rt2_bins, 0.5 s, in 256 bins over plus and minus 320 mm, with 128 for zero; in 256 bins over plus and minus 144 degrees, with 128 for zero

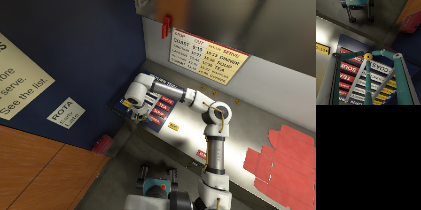R 498 124 52, 1 -2 -100, 52 85 -1, 30, tips 0 -22 199, 18 10 199, -19 11 200. Base. Camera 217 4 819, 45 5 -89, 10 -99 0

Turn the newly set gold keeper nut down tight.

0 128 128 128 128 128 128 219 128 130 128 126 127 128 129 127 128 128 128 128
